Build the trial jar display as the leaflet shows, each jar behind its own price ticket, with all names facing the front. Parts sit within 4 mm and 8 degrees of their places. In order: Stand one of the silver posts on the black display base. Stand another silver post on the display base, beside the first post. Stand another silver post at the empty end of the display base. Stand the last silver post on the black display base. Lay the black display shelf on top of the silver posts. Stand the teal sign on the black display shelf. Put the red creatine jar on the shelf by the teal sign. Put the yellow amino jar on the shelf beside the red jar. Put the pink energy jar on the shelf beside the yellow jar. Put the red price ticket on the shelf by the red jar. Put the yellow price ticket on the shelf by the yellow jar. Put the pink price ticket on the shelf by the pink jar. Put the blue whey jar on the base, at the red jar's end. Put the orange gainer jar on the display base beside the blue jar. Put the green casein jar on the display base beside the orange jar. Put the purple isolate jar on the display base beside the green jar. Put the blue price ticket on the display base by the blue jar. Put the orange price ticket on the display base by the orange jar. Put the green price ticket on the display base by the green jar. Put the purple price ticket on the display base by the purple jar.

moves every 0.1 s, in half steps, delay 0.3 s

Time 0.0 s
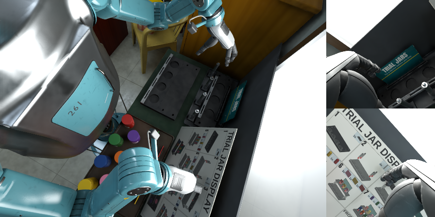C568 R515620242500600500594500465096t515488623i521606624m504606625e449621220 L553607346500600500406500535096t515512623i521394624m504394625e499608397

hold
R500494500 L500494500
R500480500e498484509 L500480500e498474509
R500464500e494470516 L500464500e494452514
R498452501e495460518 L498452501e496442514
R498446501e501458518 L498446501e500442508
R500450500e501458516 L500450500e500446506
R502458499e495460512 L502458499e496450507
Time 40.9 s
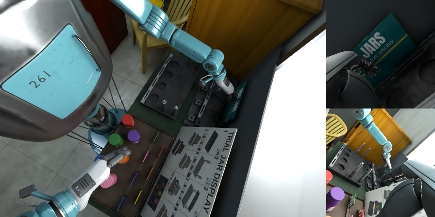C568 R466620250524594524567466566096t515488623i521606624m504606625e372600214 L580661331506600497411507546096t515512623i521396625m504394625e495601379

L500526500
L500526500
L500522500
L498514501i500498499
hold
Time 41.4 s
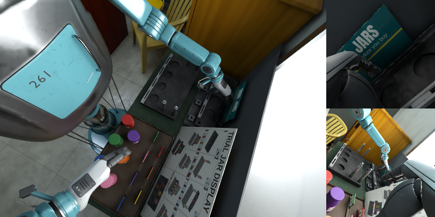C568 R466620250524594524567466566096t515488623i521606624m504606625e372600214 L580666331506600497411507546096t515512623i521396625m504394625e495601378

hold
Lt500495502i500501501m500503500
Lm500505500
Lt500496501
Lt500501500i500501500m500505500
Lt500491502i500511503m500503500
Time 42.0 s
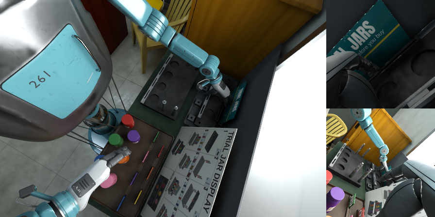C568 R466620250524594524567466566096t515488623i521606624m504606625e372600214 L580669331507600497411507545096t515512623i521394624m504394625e495601376

Lt500480504i500517504m500506501
Lt500469504i499521504m500509501
hold
L500492500500502500500t501470503i499522503m500511500
L501480502
L501458502
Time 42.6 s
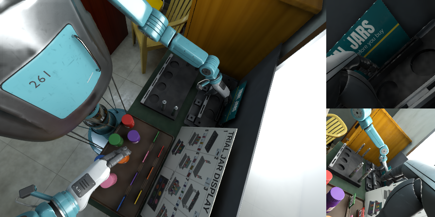C568 R466620250524594524567466566096t515488623i521606624m504606625e372600214 L580669331506600497411507545096t515509624i521397625m504398625e495601376

L496440501
L487422504
L475412508
L461414516
L446420521
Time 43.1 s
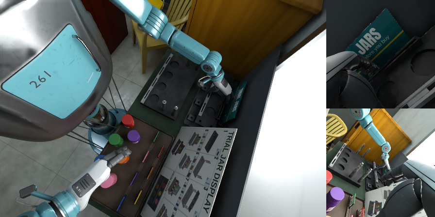C568 R466620250524594524567466566096t515488623i521606624m504606625e372600214 L579662331506600497412507546095t515509624i521398625m504399625e494601380

L432432525
L423444528
L415458530
L409466532501498502500
L408476534e448486568
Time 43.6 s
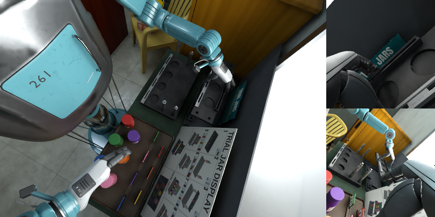C568 R466620250524594524567466566096t515488623i521606624m504606625e372600214 L567641336507600497412507546095t515509624i521398625m504399625e488601396

L410484534e444482565
L419496529e445486552
L434506524e450490540
L459516517e463496524
L481520508500500500500t500470504i500519503e478500509
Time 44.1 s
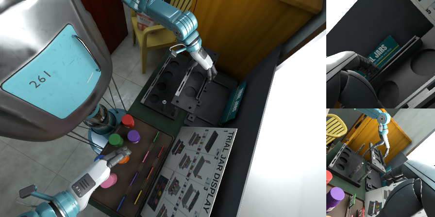C568 R466620250524594524567466566096t515488623i521606624m504606625e372600214 L544633344507600497411507545095t515509624i521398625m504399625e474598413

L492514502e490502503
Le498500501
hold
hold
L501504498499500502500
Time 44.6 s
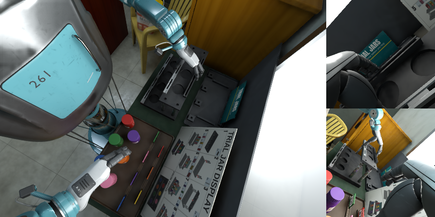C568 R466620250524594524567466566096t515488623i521606624m504606625e372600214 L534637348507600497411507545096t515510624i521398625m504399625e465598419

L501512498499500504500
L499514498
L500514500
L500514500
L500512500
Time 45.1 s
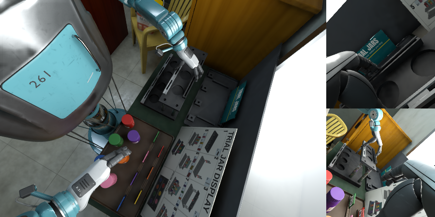C568 R466620250524594524567466566096t515488623i521606624m504606625e372600214 L534639347504600497411505545096t515510624i521398625m504399625e466598418

L500506500
hold
hold
L500502500t500485503i500509502m500505501
Lt500501500i500501500m500501500
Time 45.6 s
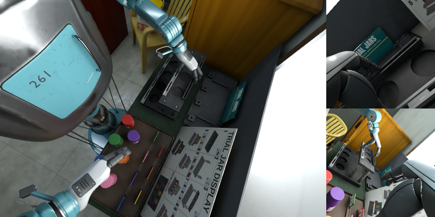C568 R466620250524594524567466566096t515488623i521606624m504606625e372600214 L534642347505600497411506545096t515510624i521398625m504399625e465599418

Li500499500m500499500
Lt500501500i500499500m500498500
Lt500501500m500498500
Li500499500m500497500
Li500498500
hold
L500494500
L500486500
L500476500499500498500t500489502m500506500
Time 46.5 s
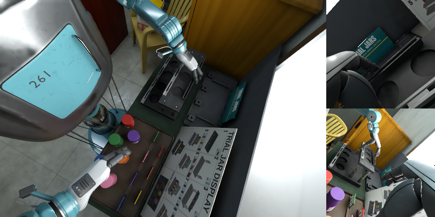C568 R466620250524594524567466566096t515488623i521606624m504606625e372600214 L534642347505600497411506545096t515513623i522393624m504395625e465599418

L502468499497500497500t500483502m500511500
L508466498496500495500t500484501i500499500m500512500
L517474495498500492500t500502500m500512500
L529482491497500490500m500512500
L538488488495500491500m500512500
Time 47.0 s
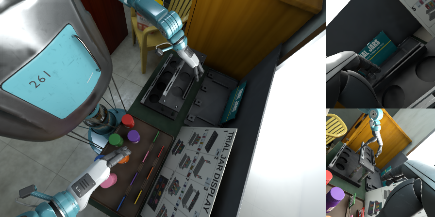C568 R466620250524594524567466566096t515488623i521606624m504606625e372600214 L534636347506600495411508545088t515501625i521395624m504402625e466598419

L547492484495500491500m500512500
L556494479495500489500m500512500
L562496477495500489500m500512500
L562496477495500491500m500512500
L562496477495500489500m500512500
